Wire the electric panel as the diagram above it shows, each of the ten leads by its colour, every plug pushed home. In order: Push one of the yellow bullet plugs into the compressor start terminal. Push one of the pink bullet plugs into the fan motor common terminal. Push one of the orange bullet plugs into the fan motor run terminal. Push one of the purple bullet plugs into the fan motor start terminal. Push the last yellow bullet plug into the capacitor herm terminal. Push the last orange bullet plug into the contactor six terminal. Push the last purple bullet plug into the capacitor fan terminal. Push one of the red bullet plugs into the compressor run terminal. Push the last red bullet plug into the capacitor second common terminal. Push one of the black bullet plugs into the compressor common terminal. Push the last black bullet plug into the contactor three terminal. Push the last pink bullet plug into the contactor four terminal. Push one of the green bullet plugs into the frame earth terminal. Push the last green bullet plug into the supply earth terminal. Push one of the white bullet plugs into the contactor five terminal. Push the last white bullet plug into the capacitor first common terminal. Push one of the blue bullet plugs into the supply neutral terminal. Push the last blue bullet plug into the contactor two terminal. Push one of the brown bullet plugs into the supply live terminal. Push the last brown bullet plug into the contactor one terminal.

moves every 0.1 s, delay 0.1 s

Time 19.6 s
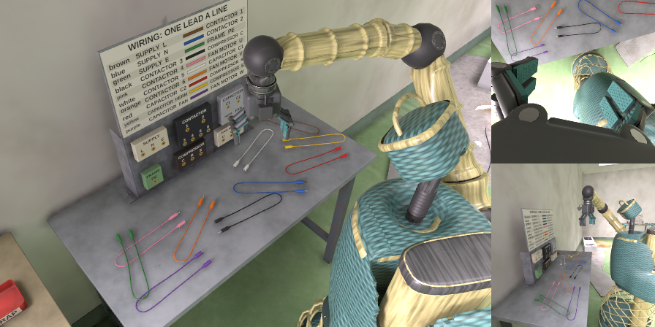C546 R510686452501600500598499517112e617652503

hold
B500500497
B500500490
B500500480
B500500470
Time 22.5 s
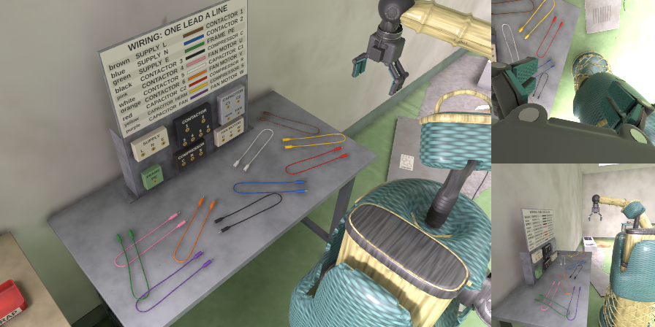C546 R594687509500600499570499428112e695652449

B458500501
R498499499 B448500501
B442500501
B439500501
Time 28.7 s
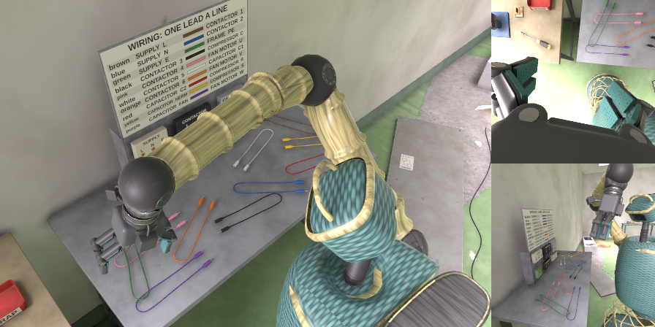C546 R442686369466594508583526549112e541644455

R476487513502503520500e524487498
R476483514502502522500e526486498
R478479514503500522500e528485498
R480476514503499523500e530485497
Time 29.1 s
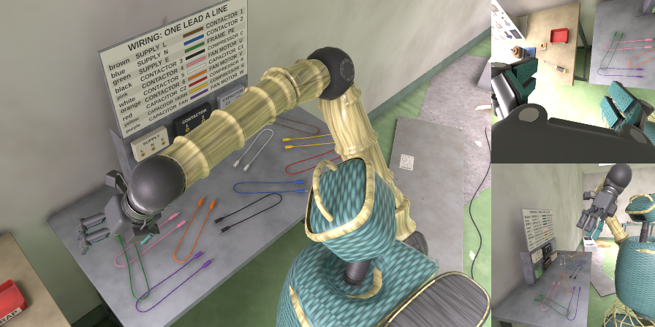C546 R431680375440579513574548547112e551638454

R482474513504497523500e532486496
R486470512504495523500e534486495
R491468510504493522500e536486495
R495467508505491522500e537487495
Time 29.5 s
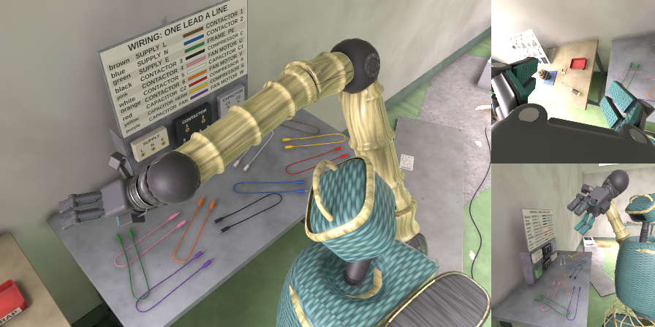C546 R424667381415551512549567555112e565632452

R500468506506490520500e537488496
R505470505507488518500e538490498
R510472505508485517500e539493502
R515476507508483515500e540496506
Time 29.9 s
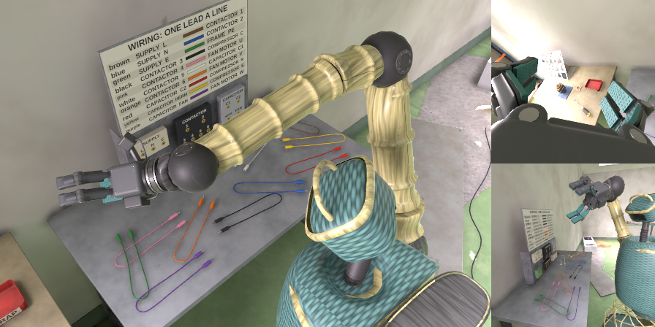C546 R424655383404528502522571567112e581628451

R520482510509483512500e539499511
R524489513510482509500e537502517
R527496516510482507500e536506522
R529503520510482505500e534510526
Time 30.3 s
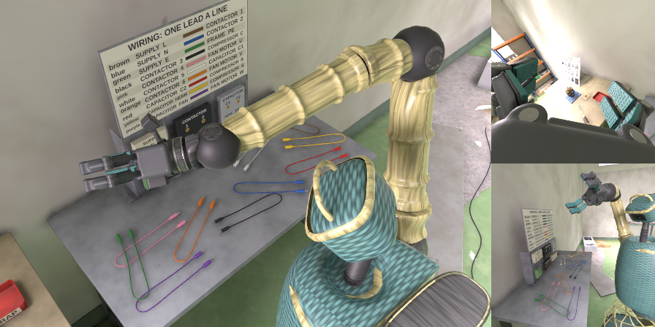C546 R435648389404513476488560579112e598629457

R531511523511483502500
R533519526512483500500
R536526527512484498500e533516528
R538533531512485495500e534516525
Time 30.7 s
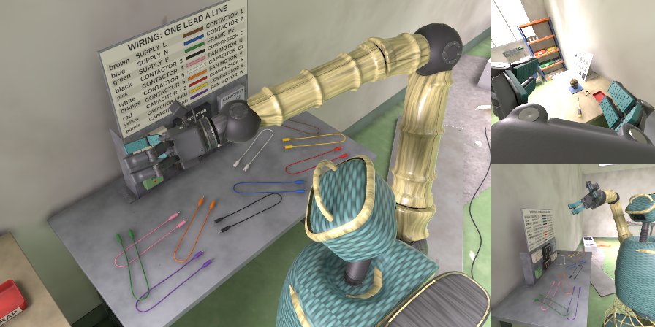C546 R448654397411516458469547583112e612635470

R540538532513485493500e534517524
R540541534513487492500e532519522
R540544538513489491500e532519520
R540546542513491489500e530519517
